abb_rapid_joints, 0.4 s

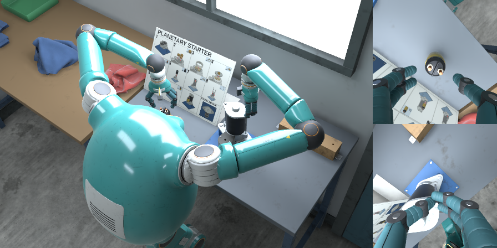R joints 90 62 -54 117 100 -102 -150, 397 -156 237, 0 0 -100, -69 -72 0, 0, tips 0 -8 144, 12 2 144, -12 12 147. L joints 84 78 -73 140 -93 81 -148, 308 210 121, 1 0 -100, -65 76 0, 62, tips 0 40 146, 12 -39 147, -12 -39 147. Torso joints 467. Base. Camera -500 -706 1465, 45 44 -78, 63 -77 -8
T_ROB_R: MoveAbsJ [90.3,61.6,-54.2,116.9,100.0,-102.1,-150.0], vmax, fine, tool0;
T_ROB_R: g_MoveTo 0.0;
T_ROB_R: Set_thumb [0.0,-7.5,144.4];
T_ROB_R: Set_index [11.5,2.4,144.2];
T_ROB_R: Set_middle [-11.5,11.6,147.2];
T_ROB_L: MoveAbsJ [84.1,77.8,-73.3,140.4,-92.5,80.9,-147.5], vmax, fine, tool0;
T_ROB_L: g_MoveTo 61.9;
T_ROB_L: Set_thumb [0.0,40.0,145.8];
T_ROB_L: Set_index [11.5,-38.9,146.5];
T_ROB_L: Set_middle [-11.5,-39.2,146.6];
Set_torso [467.4];
Set_base [0.0,0.0,0.0];

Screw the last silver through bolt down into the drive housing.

T_ROB_R: MoveAbsJ [92.6,63.6,-57.4,118.3,101.3,-99.4,-94.9], vmax, fine, tool0;
T_ROB_R: g_MoveTo 0.2;
T_ROB_R: Set_thumb [0.0,-0.1,140.6];
T_ROB_R: Set_index [11.5,0.1,143.4];
T_ROB_R: Set_middle [-11.5,0.3,143.1];
T_ROB_L: MoveAbsJ [84.1,77.9,-73.3,140.4,-92.5,80.8,-147.6], vmax, fine, tool0;
T_ROB_L: g_MoveTo 62.5;
T_ROB_L: Set_thumb [0.0,40.3,145.8];
T_ROB_L: Set_index [11.5,-39.3,146.5];
T_ROB_L: Set_middle [-11.5,-39.9,146.6];
